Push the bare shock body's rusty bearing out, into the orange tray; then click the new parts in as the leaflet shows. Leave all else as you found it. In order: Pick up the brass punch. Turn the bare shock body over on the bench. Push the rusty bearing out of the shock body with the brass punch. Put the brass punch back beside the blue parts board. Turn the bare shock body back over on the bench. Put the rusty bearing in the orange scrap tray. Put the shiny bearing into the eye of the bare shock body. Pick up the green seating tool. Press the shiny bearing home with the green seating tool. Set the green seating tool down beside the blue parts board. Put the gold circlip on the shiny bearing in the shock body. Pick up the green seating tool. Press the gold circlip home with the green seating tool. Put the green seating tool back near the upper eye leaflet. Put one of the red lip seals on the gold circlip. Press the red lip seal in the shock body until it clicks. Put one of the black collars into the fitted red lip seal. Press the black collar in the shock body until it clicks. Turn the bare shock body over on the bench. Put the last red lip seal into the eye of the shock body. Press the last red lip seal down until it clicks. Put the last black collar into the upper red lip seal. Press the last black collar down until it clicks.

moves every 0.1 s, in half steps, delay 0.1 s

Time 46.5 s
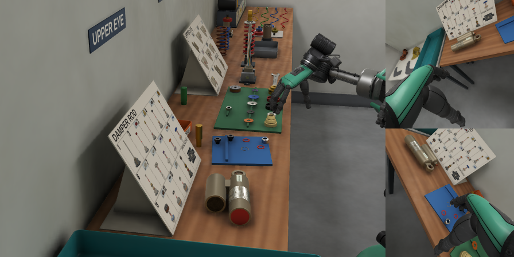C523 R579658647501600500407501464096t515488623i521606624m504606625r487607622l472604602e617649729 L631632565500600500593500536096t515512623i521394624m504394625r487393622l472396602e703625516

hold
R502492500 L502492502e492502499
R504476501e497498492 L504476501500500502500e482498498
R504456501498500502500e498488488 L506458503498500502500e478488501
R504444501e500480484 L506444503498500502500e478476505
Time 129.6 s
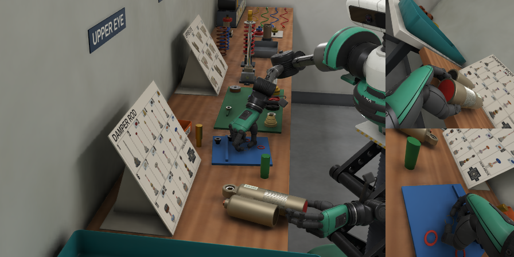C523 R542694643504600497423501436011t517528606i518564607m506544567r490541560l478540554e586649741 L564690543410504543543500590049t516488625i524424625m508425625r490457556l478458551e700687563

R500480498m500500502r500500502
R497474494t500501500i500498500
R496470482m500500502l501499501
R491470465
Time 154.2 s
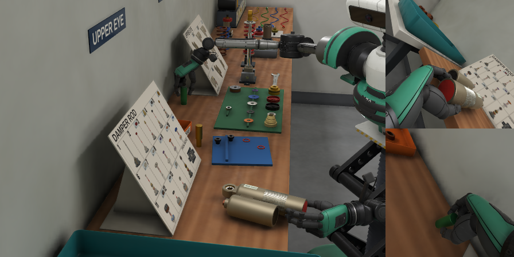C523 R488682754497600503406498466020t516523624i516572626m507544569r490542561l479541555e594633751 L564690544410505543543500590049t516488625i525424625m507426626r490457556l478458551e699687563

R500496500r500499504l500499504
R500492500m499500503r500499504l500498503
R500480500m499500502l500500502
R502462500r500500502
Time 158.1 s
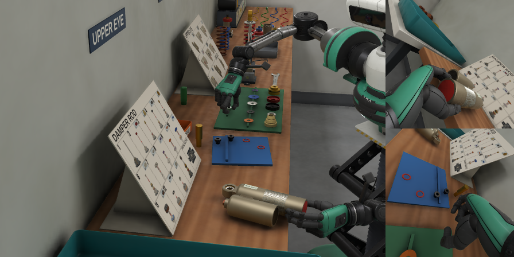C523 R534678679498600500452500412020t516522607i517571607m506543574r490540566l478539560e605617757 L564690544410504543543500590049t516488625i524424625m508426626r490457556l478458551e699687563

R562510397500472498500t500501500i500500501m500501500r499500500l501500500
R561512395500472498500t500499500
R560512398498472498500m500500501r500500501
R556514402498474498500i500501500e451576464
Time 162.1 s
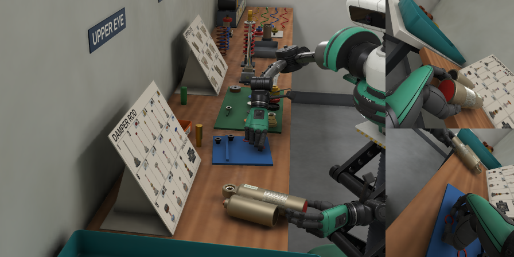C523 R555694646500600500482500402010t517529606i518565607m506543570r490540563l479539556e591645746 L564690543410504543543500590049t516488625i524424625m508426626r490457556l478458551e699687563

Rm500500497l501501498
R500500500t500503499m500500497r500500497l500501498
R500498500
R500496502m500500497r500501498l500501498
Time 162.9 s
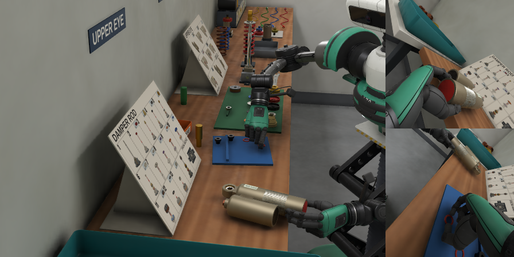C523 R555691646500600500482500402010t517529607i518564608m506544564r490541558l479541552e590645746 L564690544410504543543500590049t516488625i524424625m508426626r490457556l478458551e700687562

R485472464
R477472443
R467472417500502500500
R461472400
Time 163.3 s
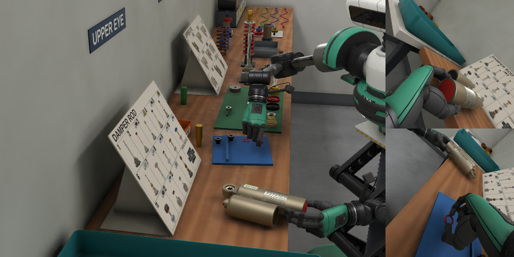C523 R550685635500600500482500402010t517529607i518564608m506544564r490542558l479541552e582652736 L564690544410505543543500590049t516488625i524424625m508426626r490457556l478458551e699687563

R458472392500502500500
R456474393500502500500
R456476393
R456480393500504502500
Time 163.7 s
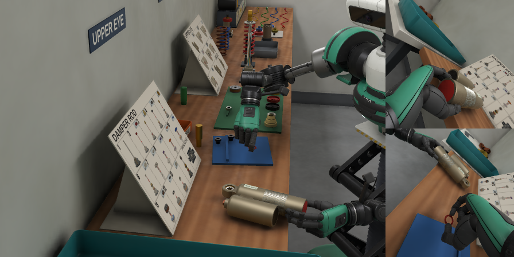C523 R542680614501600501481501402010t517529607i518564608m506544564r490542558l479541552e570657713 L564690544410505543543500590049t516488625i524424625m508426626r490457556l478458551e699687563

R456486393
R454492391
R454498391500502500500
R454500391
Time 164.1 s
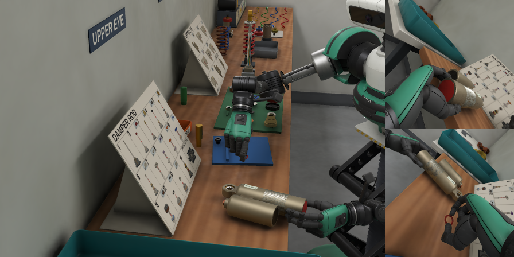C523 R533678592501600502479502402010t517529607i518564608m506544564r490542558l479541552e565654689 L564690544410505543543500590049t516488625i524424625m508426626r490457556l478458551e699687563

R456506393498504502500
R457510399
R463518416
R472522437498502502500
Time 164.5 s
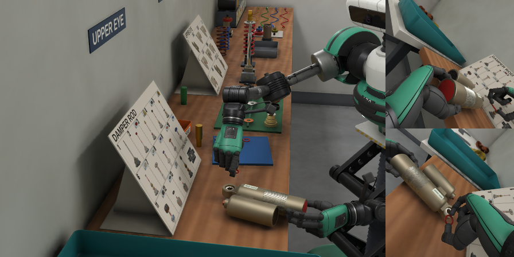C523 R525679574501600502478502403010t517529607i518564608m506544564r490542558l479541552e565649672 L564690544410504543543500590049t516488625i524424625m508426626r490457556l478458551e699687563

R481522462
R490516481
hold
R498504500
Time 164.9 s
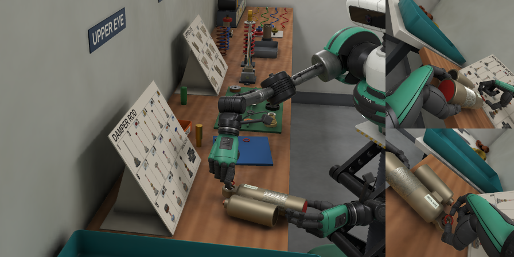C523 R522683566500600501477501403010t517529607i518564608m506544564r490542558l479541552e568646661 L564690544410504543543500590049t516488625i524424625m508426626r490457556l478458551e699687563

Li497524493m499518494
hold
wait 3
R498500502
hold
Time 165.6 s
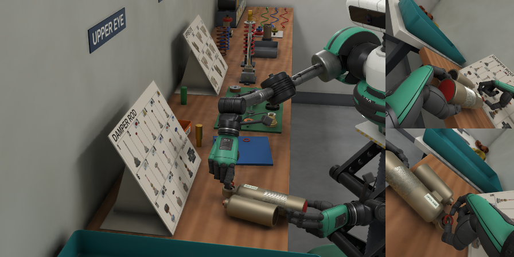C523 R522683566500600501477501403010t517529607i518564608m506544564r490542558l479541552e568646661 L564690543410504543543500590049t516488625i524424625m508426626r490457556l478458551e699687563

hold
hold
R502504500
R502508498
R502512498
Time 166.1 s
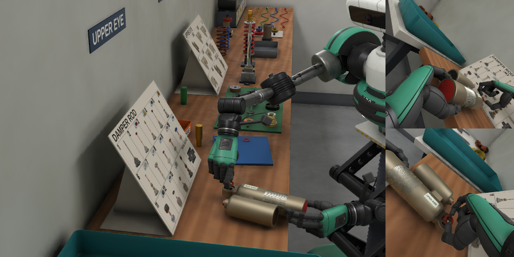C523 R522684567500600501477501403010t517529607i518564608m506544564r490542558l479541552e568646661 L564690543410504543543500590049t516488625i524424625m508426626r490457556l478458551e699687563

R502512498
R502510500
R502508500
hold
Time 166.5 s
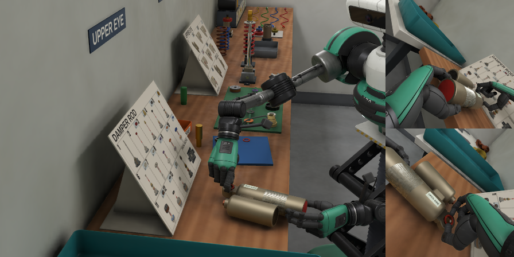C523 R522686566500600501477501403010t517529607i518564608m506544564r490542558l479541552e568647661 L564690543410504543543500590049t516488625i524424625m508426626r490457556l478458551e700687563

hold
hold
Rt501502499i500498499
Rt500500501i500499500
Rt500499500i500501500
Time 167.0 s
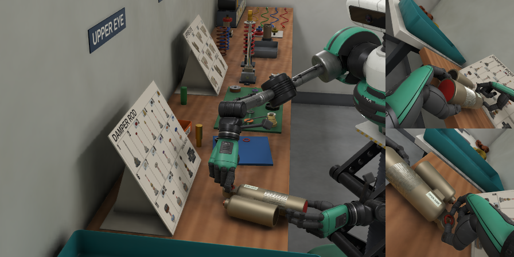C523 R522686566500600500477500403010t518529607i518564607m506544564r490542558l479541552e568648661 L564690543410504543543500590049t516488625i524424625m508426626r490457556l478458551e700687563

Rt500498500i500502500
Rt500497500i500503500
Rt499496501i499504501
Rt499496501
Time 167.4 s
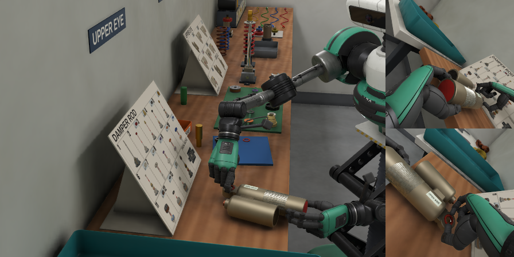C523 R522686566500600501477500403013t518527606i518566607m506544564r490542558l479541552e568648661 L564690543410504543543500590049t516488625i524424625m508426626r490457556l478458551e700687563

Rt499496501i499504501
R498500500t500497500i500503501
R498494498i500503501
R498492498t501506500i500495501m500499510r500499508l500498507
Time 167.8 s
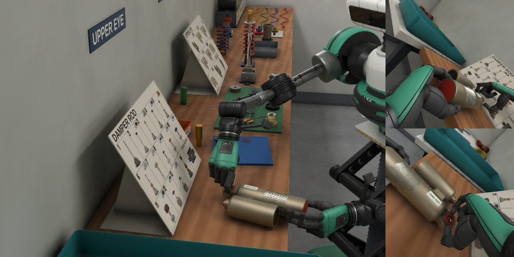C523 R522686566500600501477501403018t517524607i517569607m506544564r490542558l479541552e568647661 L564690543410504543543500590049t516488625i524424625m508426626r490457556l478458551e700687563

R498492498t501512500i501490500
R500496500t500502499i500498499m500500507r500499506
Rt500498500i500499500m500501503r500500502
Rt500501500i500497500m500500501
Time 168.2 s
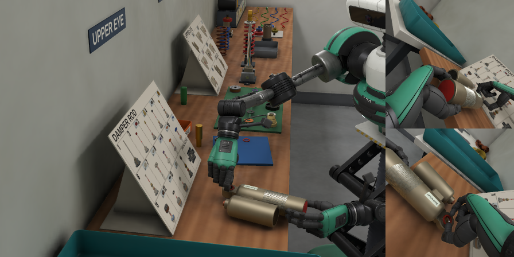C523 R522685566500600501477501403009t517530606i518564607m506543573r490540565l478539559e568647661 L564690543410504543543500590049t516488625i524424625m508426626r490457556l478458551e699687563

Rt500502500
Rt500504500
Rt500504500i500498500
Rt500501499i500498499
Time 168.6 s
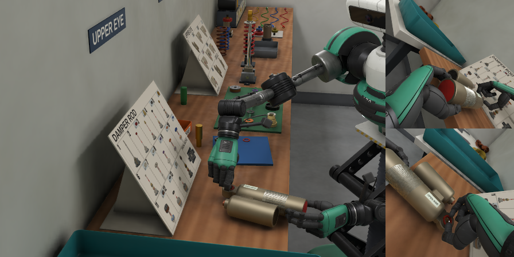C523 R522685566500600501477501403005t517531607i518560608m506543574r490540566l478539559e568647661 L564690543410504543543500590049t516488625i524424625m508426626r490457556l478458551e699687563

Rt501503498i501496498m500500497r500500497l501501498
Rt500502500i500499500m499500500r500500501l501500500
Rt500501500i500499500r500500501
Rt500500501i500502501m500500502
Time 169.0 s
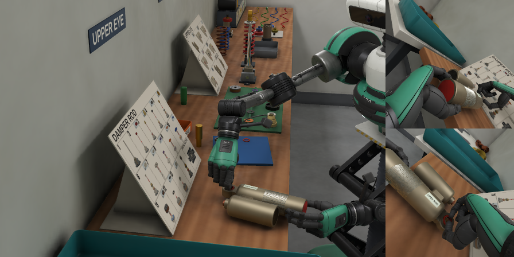C523 R522685566500600501477501403001t518534606i519558607m506543573r490540565l479539559e568647661 L564690543410504543543500590049t516488625i524424625m508426626r490457556l478458551e699687563

R500498500
hold
hold
R500498500
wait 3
R500502500
R500506500
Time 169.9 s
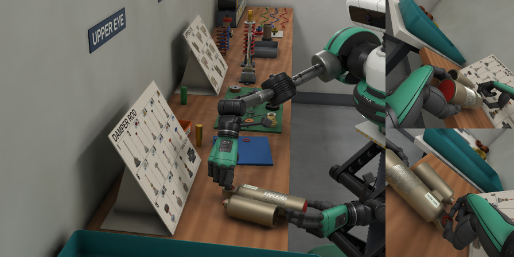C523 R522685566500600501477501403002t518534606i519559608m506543574r490540566l479539559e568647661 L564690543410504543543500590049t516488625i524424625m508426626r490457556l478458551e699687563

R500510500
R500512500
R500512500
R500516500i499500501
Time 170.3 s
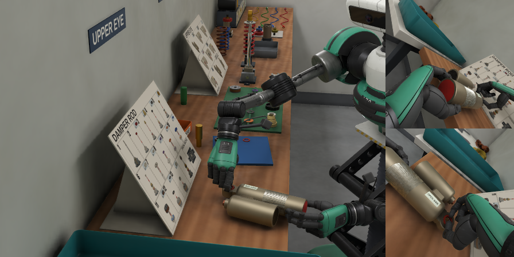C523 R522686566500600500477500403002t518534606i519559607m506543574r490540566l479539559e569647660 L564690543410504543543500590049t516488625i524424625m508426626r490457556l478458551e700687563

R500520502
R498524502t500501501
R499528504
R497532504t500501500i500500501
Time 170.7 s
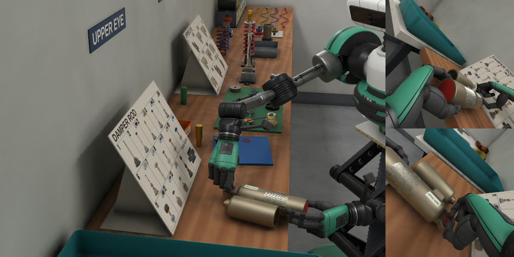C523 R522686565500600499477499403001t518534606i518559606m506543574r490540566l479539559e569647660 L564690543410504543543500590049t516488625i524424625m508425626r490457556l478458551e700687563

R497536506t500503499i500498500m500500497r500500497l500500498
R495540507l500500497
Rm500500497r500500497
Rm500500497r500500497l501500497
